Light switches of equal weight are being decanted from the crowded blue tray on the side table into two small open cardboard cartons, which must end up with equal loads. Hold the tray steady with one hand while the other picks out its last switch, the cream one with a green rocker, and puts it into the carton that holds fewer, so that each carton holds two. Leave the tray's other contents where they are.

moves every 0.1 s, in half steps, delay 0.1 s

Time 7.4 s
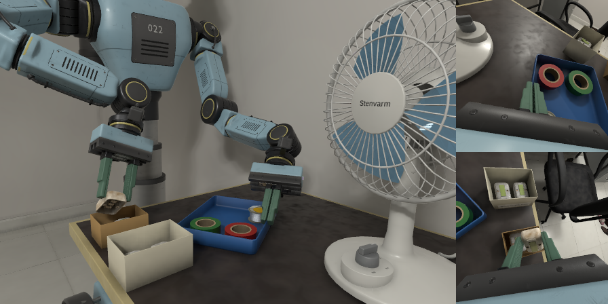C510 R449548380500585448428463441038e389468380 L521560386473564428406500534002e495509486

R502530500
R500526500506502500500
R500520500512504503500
R498514498520506507500
R498508496523506510500
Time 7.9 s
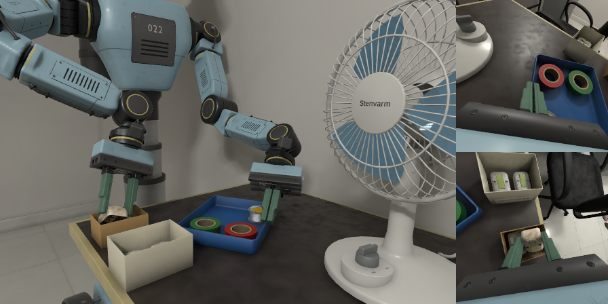C510 R449554380496589455427467440038e390470380 L521560386473564428406500534002e495509486

R496504494525508510500
R496502496526508508500
R498502498520506507500
R498502498514504505500
R500500500508502503500
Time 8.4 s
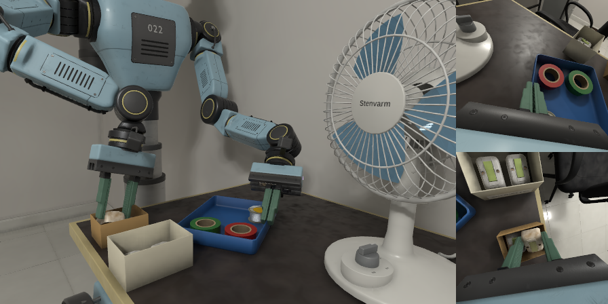C510 R449555379487596474426473439038e390469380 L521560386473564428406500534002e495509486

hold
R500500500
hold
R500500500500500500510
R500500500500500500506
hold
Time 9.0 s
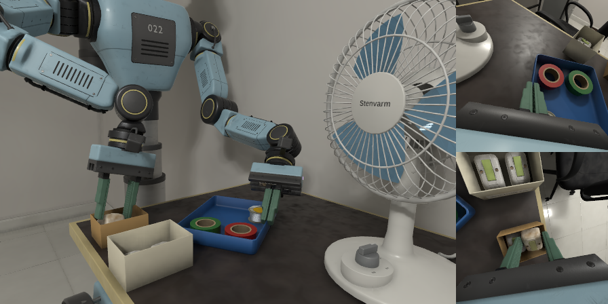C510 R449555379487596476426474439044e390469380 L521560386473564428406500534002e495509486

hold
R500498500 L500500500500500500519
R500488502
R502472502 L502498502
R504450506 L503482508
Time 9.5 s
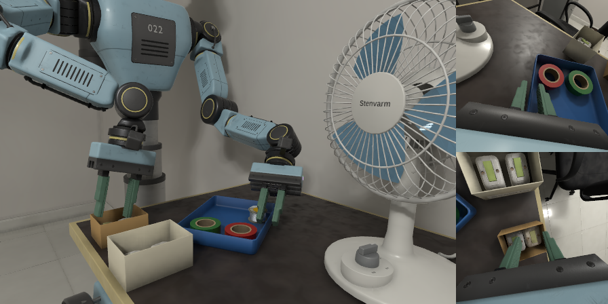C510 R449553379487596476426474439044e390468380 L521560386473564428406500535021e495509486

R505432508 L505464516
R505424508 L510440527e496520528
R503428508 L512424533e506522534
R503444508 L508434531e506514526
R504462504 L505454520
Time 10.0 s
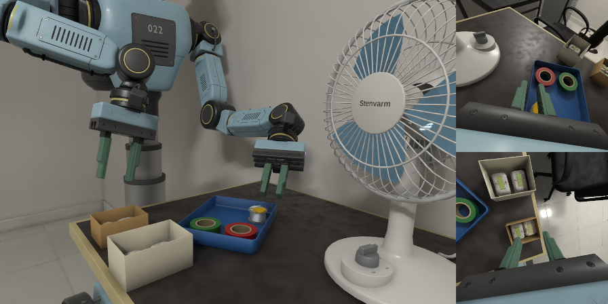C510 R450534381487596476426474438044e388459377 L524544393474564428406500534021e494513493

R502482502 L503476510
hold
R500500500
hold
hold
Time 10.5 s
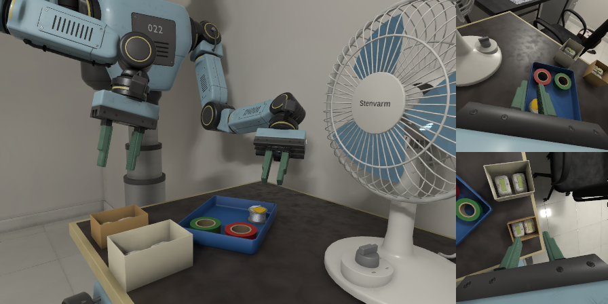C510 R450531382487596476426474438044e388458377 L524541395474564428406500534021e494514494

hold
hold
hold
hold
hold
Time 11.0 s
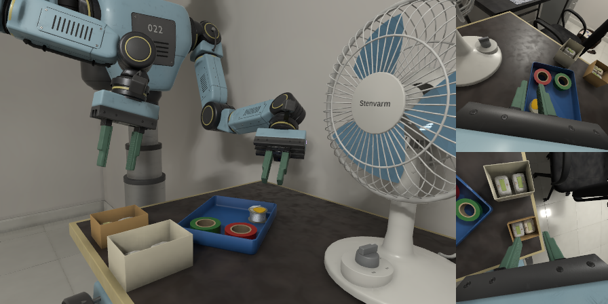C510 R450531381487596476426474439044e388458377 L524541395474564428406500534021e494514494

done
